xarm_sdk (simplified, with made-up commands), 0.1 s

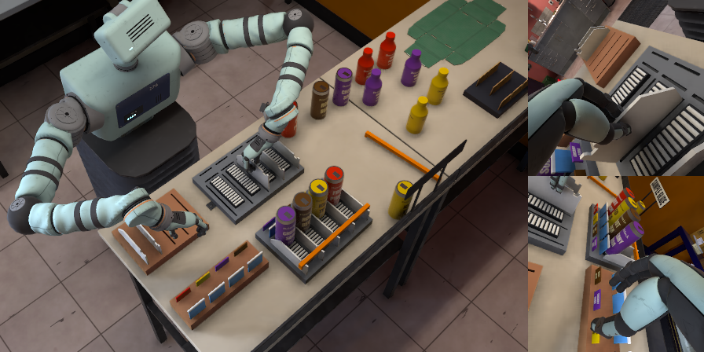R 552 -178 182, 0 0 -100, 52 85 0, 46, tips 13 10 104, 20 68 105, 5 69 105. L 459 128 91, 2 2 -100, 6 100 2, 0, tips 14 -34 104, 19 -46 105, 4 -45 103. Base. Camera 1225 -535 1511, -42 38 -82, 68 74 0
right.set_servo_cartesian([552.0, -178.1, 182.2, 180.0, -0.3, 148.6])
right.set_gripper_position(489)
right.move_thumb(12.5, 9.7, 104.5)
right.move_index(19.7, 68.3, 105.1)
right.move_middle(5.4, 69.2, 104.9)
left.set_servo_cartesian([458.9, 127.9, 91.3, 178.6, 1.1, 176.7])
left.set_gripper_position(0)
left.move_thumb(13.6, -34.0, 104.4)
left.move_index(18.6, -45.8, 104.8)
left.move_middle(3.6, -45.2, 103.5)
base.move(0.0, 0.0, 0.0)

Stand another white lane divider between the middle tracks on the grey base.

right.set_servo_cartesian([551.8, -177.9, 182.5, 179.9, -0.3, 148.6])
right.set_gripper_position(491)
right.move_thumb(12.1, 9.4, 104.5)
right.move_index(19.7, 68.1, 105.1)
right.move_middle(5.3, 69.7, 104.9)
left.set_servo_cartesian([458.6, 127.8, 86.5, 178.5, 1.3, 176.6])
left.move_thumb(14.4, -48.7, 98.6)
left.move_index(17.6, -38.7, 102.0)
left.move_middle(4.1, -39.2, 100.7)
base.move(0.0, -0.1, 0.0)
